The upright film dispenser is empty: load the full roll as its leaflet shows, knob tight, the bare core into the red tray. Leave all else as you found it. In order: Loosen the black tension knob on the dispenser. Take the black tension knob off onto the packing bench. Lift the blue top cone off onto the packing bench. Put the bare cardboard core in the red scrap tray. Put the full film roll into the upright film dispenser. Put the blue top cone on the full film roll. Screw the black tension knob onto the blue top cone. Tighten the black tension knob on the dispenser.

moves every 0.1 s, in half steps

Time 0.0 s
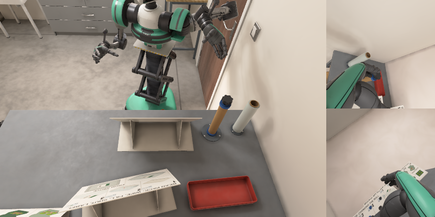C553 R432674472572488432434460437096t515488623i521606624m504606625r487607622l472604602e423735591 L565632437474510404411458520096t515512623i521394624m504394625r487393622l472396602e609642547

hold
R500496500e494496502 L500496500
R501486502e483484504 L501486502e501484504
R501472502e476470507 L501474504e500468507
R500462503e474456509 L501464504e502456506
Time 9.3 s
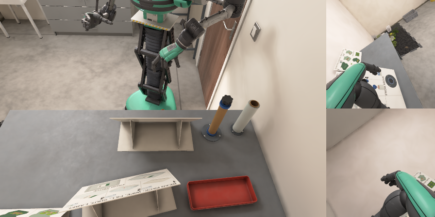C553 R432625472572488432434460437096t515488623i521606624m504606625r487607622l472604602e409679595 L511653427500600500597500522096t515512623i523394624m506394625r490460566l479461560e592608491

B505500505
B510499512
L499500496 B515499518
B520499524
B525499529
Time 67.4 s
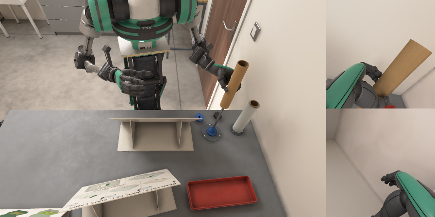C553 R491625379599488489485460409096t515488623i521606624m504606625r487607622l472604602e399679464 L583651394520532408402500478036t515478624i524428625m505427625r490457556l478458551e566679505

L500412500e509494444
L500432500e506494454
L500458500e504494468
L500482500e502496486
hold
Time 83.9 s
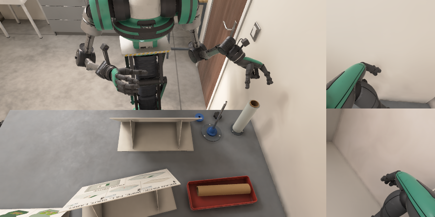C553 R488625380598488486482460410096t515488623i521606624m504606625r487607622l472604602e399679469 L615651402524558422404500471096t515510624i523396625m506396625r490460566l479461560e562681493

B502498527
B501498519
B501499510
hold
hold
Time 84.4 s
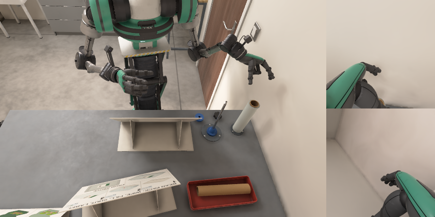C553 R493625380599488490486460409096t515488623i521606624m504606625r487607622l472604602e401679463 L619651408527558423406500467096t515510624i523396625m506396625r490460566l479461560e562681496

hold
hold
hold
hold
L495516503496500498500t500501500i500499500m500499500
L493538507490500497500
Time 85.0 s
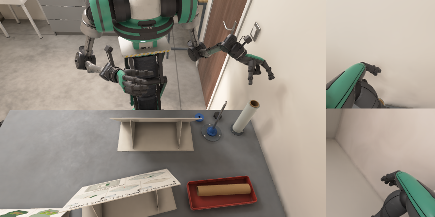C553 R493625380599488490486460409096t515488623i521606624m504606625r487607622l472604602e400679464 L619652408528557422406501467096t515511623i523396625m506396625r490460566l479461560e561682498

L490570514487500495500
L489596523487500495500e454510594
L490616527488500496500e468498606
L492620527489500498500e471492594
L494618526490500497500e481488577
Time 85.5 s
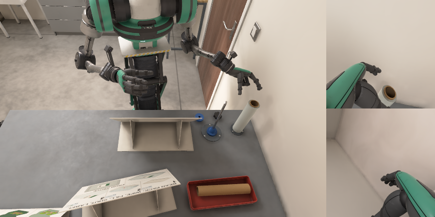C553 R493625380599488490486460409096t515488623i521606624m504606625r487607622l472604602e400679464 L616677413530547417406500467096t515511623i523396625m506395626r490460566l479461560e551683520

L493610525492500496500e480490558
L496582518493500497500e480494534
L496552512e491494519
L497526507e503494510
Le503498505
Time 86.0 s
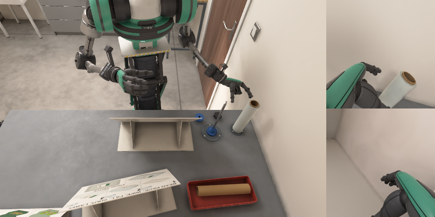C553 R493625380599488490486460409096t515488623i521606624m504606625r487607622l472604602e400679464 L615696418530542415406500466096t515511623i523396625m506395625r490460566l479461560e548681529

hold
hold
L506504488t500498501i500502501m500502500
L513512476t500492501i500508500m500508500
L519522462t500489501i500511500m500512500
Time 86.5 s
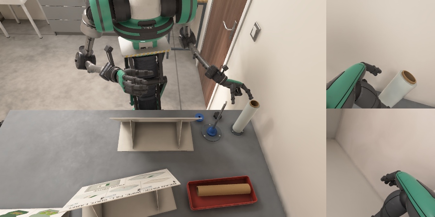C553 R493625380599488490486460409096t515488623i521606624m504606625r487607622l472604602e400679464 L616697415530542415406500466094t516508624i523400626m506398625r490460566l479461560e548682526

L522528452t499488500i501510499m500511500
L522528448t500495501i501500500m500502500
L520526449t500479500i500509501m500510499r500499498l500500498e517506448
L514520458500500500500t500499500i500501500m500500499r500500501l501500500
L511514470t501485499i499509500m500508500r500500499l500500499
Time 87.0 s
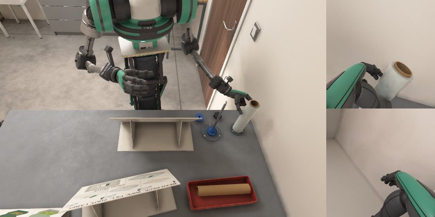C553 R493625379599488490486460409096t515488623i521606624m504606625r487607622l472604602e401679464 L622704402530542415406500467061t515488625i524413626m506412625r490460565l479461559e552684513

L505506487t500508499i500498499m500499500r500500501l500500501
L502502496
L500500500
hold
hold
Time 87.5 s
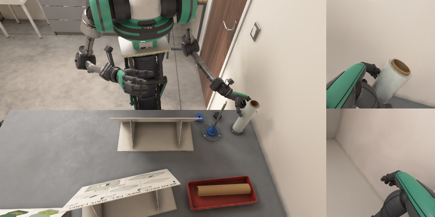C553 R493625380599488490486460409096t515488623i521606624m504606625r487607622l472604602e400679464 L622705401530542415406500467070t515495624i524411625m506411625r490460566l478461559e552684511

hold
hold
Lt500494500i500507500m500506500
Lt500488500i500512500m500511500
Lt500488500i500513500m500512500
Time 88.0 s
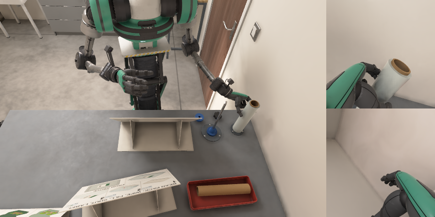C553 R493625380599488490486460409096t515488623i521606624m504606625r487607622l472604602e400679464 L622705401530542415406500467059t515490624i524417625m506416625r490460566l478461560e552684511

Lt500489500
Lt500492500i500503500m500502500
Lt502473495i499510498m500510497r500500498l501500498
Lt504457487i498520496m499519494r500500497
Lt504454485i498523495m499522493l501500497
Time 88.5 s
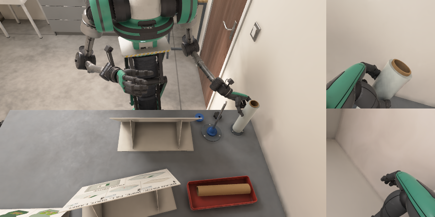C553 R493625380599488490486460409096t515488623i521606624m504606625r487607622l472604602e400679464 L622705401530542415406500467051t515486625i524420625m506419625r490460564l479461558e552684511

L500490500t504454483i498526494m499525492r500500497
L500476500r500500497l501500498
L500454500r500500497l500500498
L498436501r500500497l500500498e516496506
L498414501e524494503
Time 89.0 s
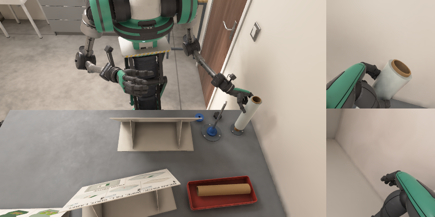C553 R493625379599488490486460409096t515488623i521606624m504606625r487607622l472604602e401679464 L622695401530543415406500466051t514485624i524421625m506419625r490460559l479461554e554684512

L500392500r500499497l500499498e529492496
L498376497e531492485
L491372494e530492474
L482376488t507454483i497526494r499499499l500499498e528492460
L474378481500502500500e528490446
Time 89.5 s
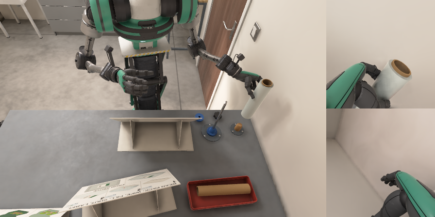C553 R493625380599488490486460409096t515488623i521606624m504606625r487607622l472604602e401679464 L620664399530543415406500467051t514486624i524421625m506420625r490459557l478459552e561682506

L467382474e526488433
L464384469500502500500r500498499l500499500e523484422
L458388468500504500500e520478415
L455388471e516472412
L441400478499504498500e508472418
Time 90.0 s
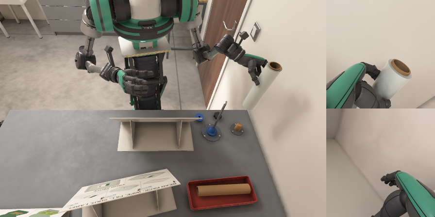C553 R493625379599488490486460409096t515488623i521606624m504606625r487607622l472604602e400679464 L609635391528543414405500469051t515486624i523421625m505420625r490457556l478458551e567677486

L420414488499508498500e497476431
L405442501500510500500e488488455
L398472516500510500500e479500481
L412496521498508501500e477510502
L437506518498506501500
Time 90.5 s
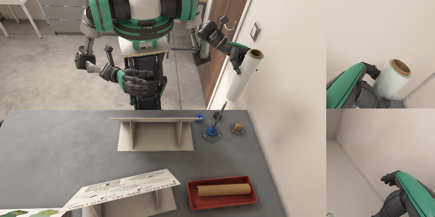C553 R493625380599488490486460409096t515488623i521606624m504606625r487607622l472604602e400679464 L586625393522542412403500476051t516486624i523421625m505420625r490457556l478458551e564675476

L464508511500504500500t504454483
hold
hold
hold
hold
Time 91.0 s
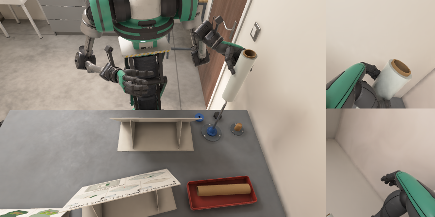C553 R493625379599488490486460409096t515488623i521606624m504606625r487607622l472604602e400679464 L583626394521542412403500477051t515486624i523421625m505420625r490457556l478458551e562676477

L500514503
L501532502499500498500
L501562502
L501586502e494526578
L501604502e494524588
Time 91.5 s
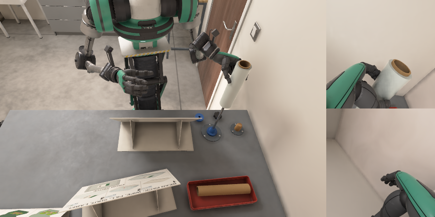C553 R493625379599488490486460409096t515488623i521606624m504606625r487607622l472604602e400679464 L583641394521542412403501477051t515486624i523421625m505420625r490457556l478458551e561680488

L501610502e493518586
L498614501e490512579
L498612501e490506569
L498612501e490504559
L500612500e490502549
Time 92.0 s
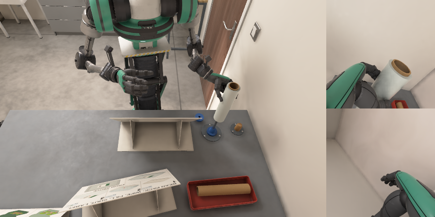C553 R493625380599488490486460409096t515488623i521606624m504606625r487607622l472604602e400679464 L583671394521542412403501477051t515486624i523421625m505420625r490457556l478458551e558683507

L500612500e489502540
L500608503e489500530
L500596503500500500500e489500520
L500576503e493502510
L498554501
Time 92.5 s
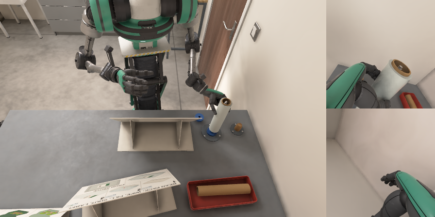C553 R493625380599488490486460409096t515488623i521606624m504606625r487607622l472604602e400679464 L583696394521542412403501477051t514486624i523421625m505420625r490457556l478458551e556683514

L500538500
L500526500
L501520502
L498512501
hold
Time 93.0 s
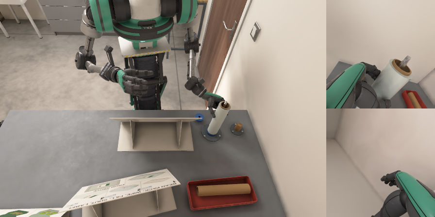C553 R493625380599488490486460409096t515488623i521606624m504606625r487607622l472604602e401680464 L583702394521541411403501477051t516486624i523421625m506420625r490457556l478458551e555683514

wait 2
L500504500t502464490i499520496m500518495
Lt500487498i500507499m500506499
Lt500501500i500499500m500499500
Lt500501500
L500502503t500501500i499498500m500498500
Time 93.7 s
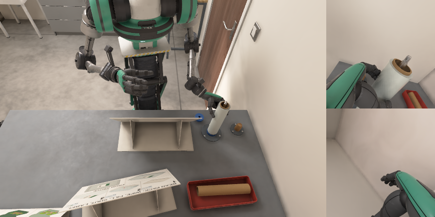C553 R493625380599488490486460409096t515488623i521606624m504606625r487607622l472604602e401680464 L583702394521542412403501477056t516489624i524419625m506418625r490457556l478458551e555683514

L498500504t499501500i499498500m500498500
L498494514t499505499i500495500m500495500r500501501l500501501
L494486529t499510499i500490500m500490500r500500503l500500503
L488476553t500512500i500486500m500486500r500501504l500501504e506486550
L484468570502502499500t500511500i500487500m500487500r500503505l501502506e511478568
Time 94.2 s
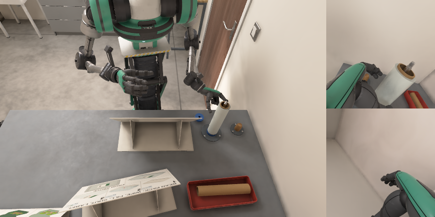C553 R493625379599488490486460409096t515488623i521606624m504606625r487607622l472604602e400679464 L581699402521542412403501477080t515500624i523405625m506405625r490458560l478459555e555682521

L480476578510512490500i500494500m500493500r500502506e525466583
L480492575521526481500t500502500i501500500m500499500l500500502
L482514557532540470500i500502500m500502500r500500502l500500502
L484534536541552461500r500500502
L486546522546556458500e594432522
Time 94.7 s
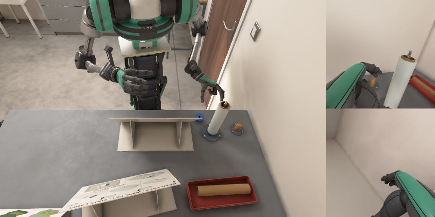C553 R493625380599488490486460409096t515488623i521606624m504606625r487607622l472604602e400679464 L576702418506561421404526513086t515504624i523403625m506402625r490460565l478460559e568669539

L486552518548558456500e594430502
L484552516548558456500e587432487
L483550517549558458500e579436476
L484548516549558458500e572440463
L484546512547560459500e567444453
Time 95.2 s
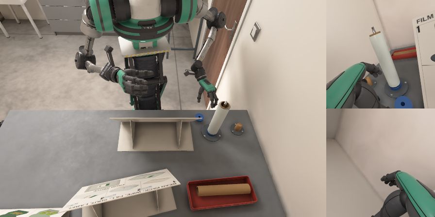C553 R493625380599488490486460409096t515488623i521606624m504606625r487607622l472604602e400679464 L571716423502588453442539571086t515504624i523403625m506403625r490460566l478460559e590653535

L482534498547564466500e563444440
L482520486546566475500e557444432
L487504475541564485500
L490494468537560493500
L488498466533554498500
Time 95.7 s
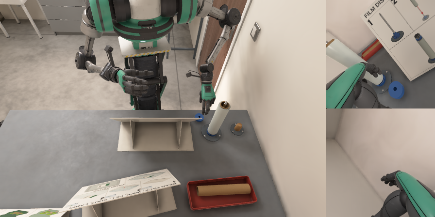C553 R493625380599488490486460409096t515488623i521606624m504606625r487607622l472604602e401679464 L567720420501599487498513599086t515504624i523403625m506403625r490460566l478460559e603640519

L488516466530550498500
L488530472523540501500
L490534483511522502500
L497528495
L498514501
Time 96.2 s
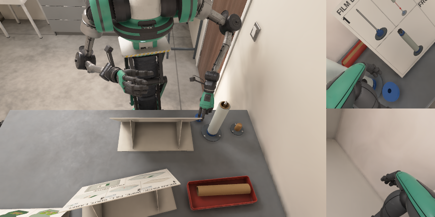C553 R493625379599488490486460409096t515488623i521606624m504606625r487607622l472604602e400679464 L565728415500600500521500598086t515504624i523403625m506403625r490460566l478460559e603644509

hold
hold
hold
L500512497t500493500i500505500m500505500
L500524497
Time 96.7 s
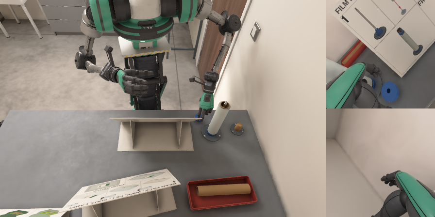C553 R493625380599488490486460409096t515488623i521606624m504606625r487607622l472604602e400679464 L565729415500600500520500598080t516500624i523406625m506405625r490460566l478460559e602644509

L499538498t500493500i500505500m500505500
L499544498t499495500i500505500m500505500
L499538498i500505500m500505500
L500528500t500490500i500504500r500500499
L500514500t500499500i500501500r500500501
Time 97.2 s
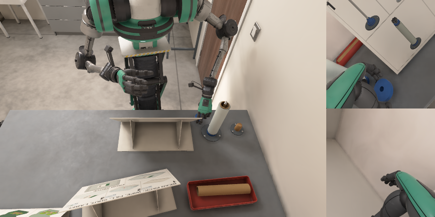C553 R493625380599488490486460409096t515488623i521606624m504606625r487607622l472604602e400679464 L565739415500600500520500598063t515490624i523413625m506412625r490460566l478460559e599650508

Lt500502500r500500501
L500500500
hold
Lt500496500i500503500m500503500
Lt500490500i500509500m500508500
Lt500487500i500512500m500512500
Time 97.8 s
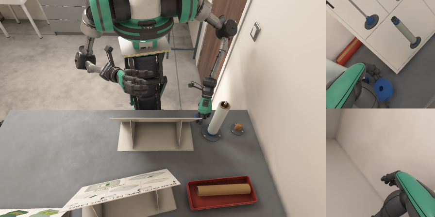C553 R493625380599488490486460409096t515488623i521606624m504606625r487607622l472604602e400679464 L565739415500600500520500598059t515489624i523416625m506416625r490460567l478460559e599650508

Lt500488500i500512500m500512500
Lt500499500i501505500
Lt501484498i500506499m500506498r500500498l501500499
Lt503465491i499513497m500513495r500500497l501500497
Lt505452483i498520495m500519493r500500497
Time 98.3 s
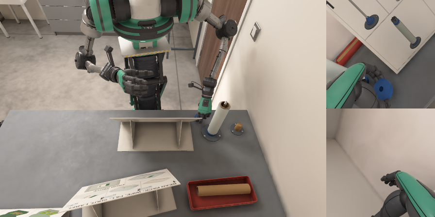C553 R493625380599488490486460409096t515488623i521606624m504606625r487607622l472604602e400679464 L565739415500600500520500598046t515484624i524423625m506422625r490460565l479460558e599650508

L500496500t505455484m500521493r500500497l501500497
L500482500t505454482i497525494m499525492r500500497
L499462498r500500497l500500498
L493430497497500500500r500500497l500500498
L484406494494498502500
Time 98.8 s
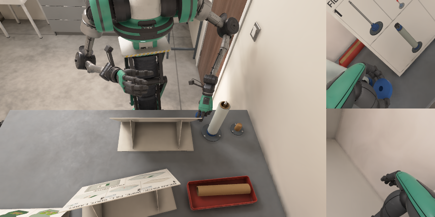C553 R493625380599488490486460409096t515488623i521606624m504606625r487607622l472604602e400679464 L565731415500600499520501598045t515482624i524424625m506422625r490460560l479460554e601647509

L467396489488496504500t506454482r500499497l500499498
L448394483481494504500
L436396479475492506500
L435396477473492507500r500499498l500499498
L438394475475488506500
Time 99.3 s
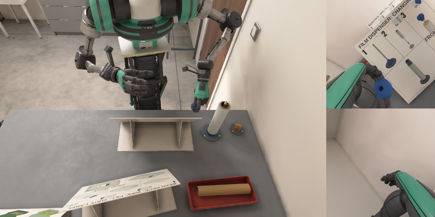C553 R493625380599488490486460409096t515488623i521606624m504606625r487607622l472604602e400679464 L552703410497598481514519597045t515483625i524424625m505423625r490459557l478459552e603642512

L444392473476480507500e490526485
L456386470477468509500m500524492r499498499
L474384470481456508500
L505386469490438510500
L536396472498424514500
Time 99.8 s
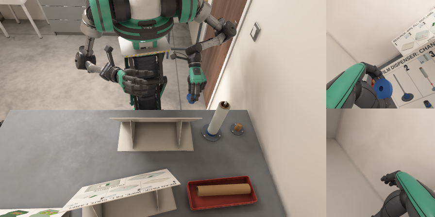C553 R493625380599488490486460409096t515488623i521606624m504606625r487607622l472604602e401679464 L544673402500593464479535591045t515483625i524424625m506423625r490457556l478458551e597655503

L569418476509414516500
L587442480517414517500e455524395
L577466487518432514500
L559482493514452510500
L547492496513464505500e497484461
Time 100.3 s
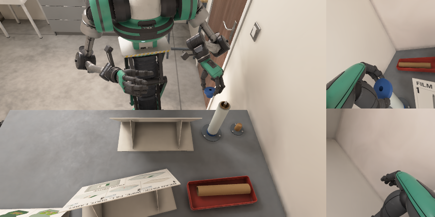C553 R493625379599488490486460409096t515488623i521606624m504606625r487607622l472604602e401679464 L562660397506597476424520562045t515483625i524424625m506423625r490457556l478458551e587661482

L543492494512468506500e548422468
L548492495512466506500e579372476
L569494497517456510500e573354482
L586494497520446515500e550362484
L585494499519448513500e528392488
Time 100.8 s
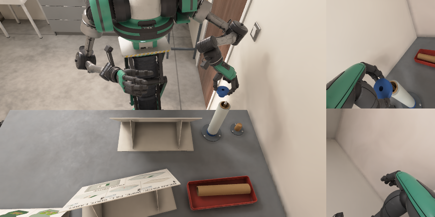C553 R493625380599488490486460409096t515488623i521606624m504606625r487607622l472604602e401680464 L577659397504600492405507532045t515483625i524424625m506423625r490457556l478458551e601633475

L566494500514460510500e513434494
L539496499507476507500e504464495
hold
hold
L498498501
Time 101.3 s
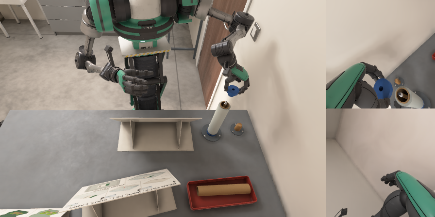C553 R493625380599488490486460409096t515488623i521606624m504606625r487607622l472604602e400679464 L586658397500600500401500512045t515483625i524424625m506423625r490457556l478458551e602623474

L500498500
L495502493
L487508485e494492485
L479514478e491486477
L478520476e489484474
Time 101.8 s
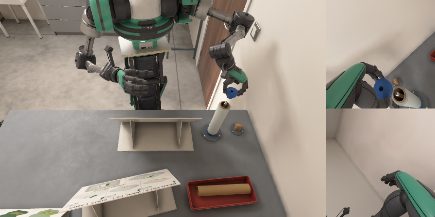C553 R493625380599488490486460409096t515488623i521606624m504606625r487607622l472604602e401679464 L584660394500600500401500513045t515483625i524424625m506423625r490457556l478458551e601622472

L483526483e491490480
L491526491
L499528498
L501530502
L501536502
